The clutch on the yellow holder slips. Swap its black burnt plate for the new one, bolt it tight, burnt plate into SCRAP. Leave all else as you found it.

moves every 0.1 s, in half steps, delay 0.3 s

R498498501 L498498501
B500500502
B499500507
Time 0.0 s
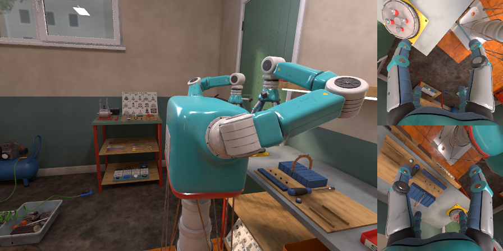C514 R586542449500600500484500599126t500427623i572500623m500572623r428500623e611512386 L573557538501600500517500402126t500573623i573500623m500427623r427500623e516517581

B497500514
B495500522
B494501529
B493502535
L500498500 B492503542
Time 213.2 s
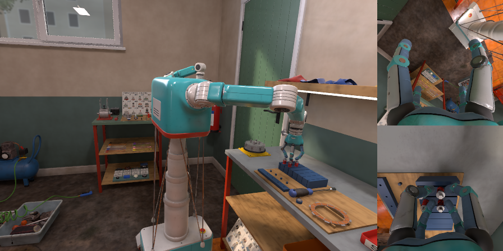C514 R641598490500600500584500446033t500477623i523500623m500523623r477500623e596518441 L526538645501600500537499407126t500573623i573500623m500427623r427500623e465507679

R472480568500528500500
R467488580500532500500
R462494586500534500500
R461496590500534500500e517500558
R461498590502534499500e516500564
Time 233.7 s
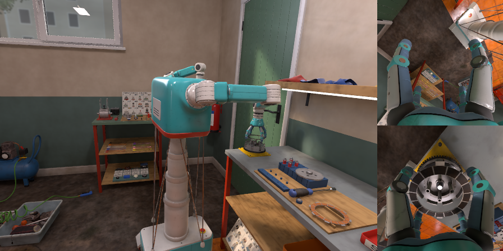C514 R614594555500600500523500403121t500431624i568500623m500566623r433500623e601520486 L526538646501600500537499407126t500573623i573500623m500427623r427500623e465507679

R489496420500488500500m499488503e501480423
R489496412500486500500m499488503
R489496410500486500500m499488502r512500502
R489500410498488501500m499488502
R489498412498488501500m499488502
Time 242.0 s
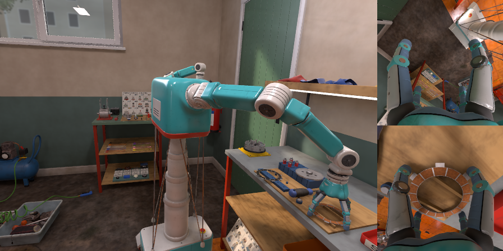C514 R631615399500600500508500400126t500429623i568500623m500569623r430500623e574519412 L526538645501600500537499407126t500573623i573500623m500427623r427500623e465508679

Rt500503500i498500500r503500501
Rt500503501i491500502m500493502r510500502
Rt500507502i485500503m500485503r516500503
Rt500508503i485500503m500483503r517500503
Rr515500503
Rm500485503
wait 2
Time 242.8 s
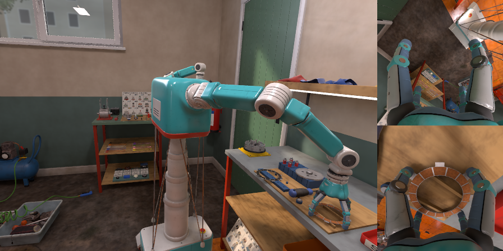C514 R631615399500600500508500400121t500432624i567500623m500566623r432500623e574519412 L526538645501600500537499407126t500573623i573500623m500427623r427500623e465508679

R500492500
R500486500
R500478500
R500470500
R498462501
R498454499
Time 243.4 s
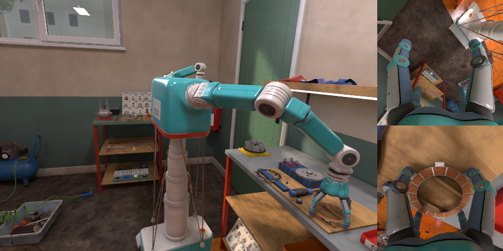C514 R631611399500600500508500400121t500431624i567500623m500566623r432500623e573518412 L526538645501600500537499407126t500573623i573500623m500427623r427500623e465508679

R500454500
R500462500
R500476500
hold
hold
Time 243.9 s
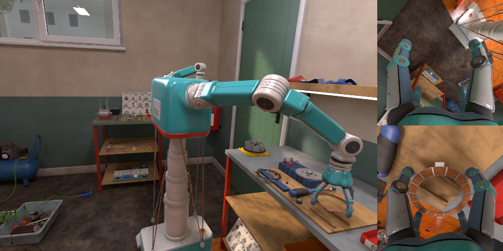C514 R631602399500600500508500400121t500431624i567500623m500566623r432500623e570512410 L525538645501600500537499407126t500573623i573500623m500427623r427500623e465508679

hold
R495490524500512500500
R492482552500522500500
R492476567500528500500
R492474573500530500500
R490472582500534500500
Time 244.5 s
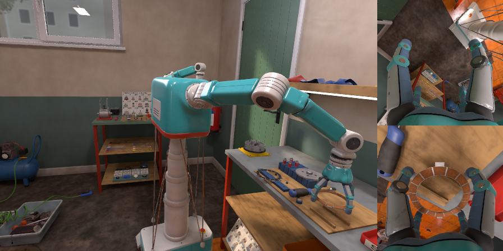C514 R630600403500600500502500400121t500431624i567500623m500566623r432500623e568509409 L526538645501600500537500407126t500573623i573500623m500427623r427500623e465508679

R489472591500538500500
R490474595502538499500
R490478595502538499500e514488513
R488484597500540500500
R488488601500540500500
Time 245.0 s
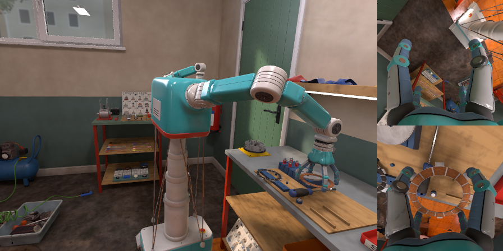C514 R628593425500600500471500404121t500431624i567500623m500566623r432500623e567505409 L525538645501600500537500407126t500573623i573500623m500427623r427500623e465508679

R488492601500540500500
R489496599500540500500
R488498601500538500500
R488498601502538499500
R488496601502540499500e545502549
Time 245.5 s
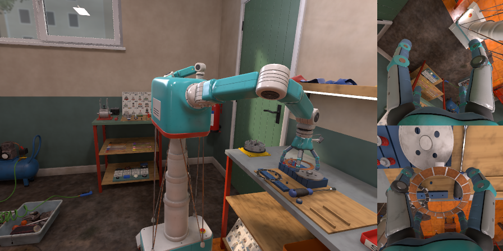C514 R625590453500600500438500421121t500431624i567500623m500566623r432500623e575504416 L525538645501600500537499407126t500573623i573500623m500427623r427500623e465507679

R487496599500540500500
R487496599500538500500
R488498601500538500500
R488498601500540500500
R488498601502540499500
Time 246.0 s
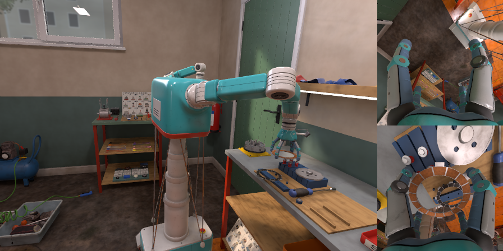C514 R622590481500600500414500449121t500431624i567500623m500566623r432500623e587506429 L526538646501600500537499407126t500573623i573500623m500427623r427500623e465508679

R488498601502538499500e535502579
R487496599500538500500e532504582
R487496599500540500500e527506586
R488498597500540500500e520506586
R487498593499538498500i485500503m499485503e516510585
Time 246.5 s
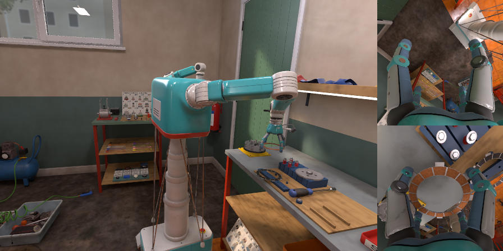C514 R620591509500600500401500483121t500431624i567500623m500566623r432500623e598508450 L526538645501600500537500407126t500573623i573500623m500427623r427500623e465508679

R488498589501538498500m499485503
R489500584502538499500m499485503
R490502580500538500500m499485503
R490500574500536500500m499485503
R491500563502532499500m499485503
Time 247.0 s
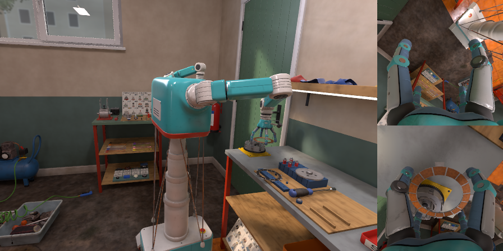C514 R617591535500600500402500521121t500431624i567500623m500566623r432500623e602511473 L526538646501600500537499407126t500573623i573500623m500427623r427500623e465507679

R492500552502528499500m499485503
R494500543500524500500m498485503
R495500526500514500500m498485503
Rm498485503
Rm498485503
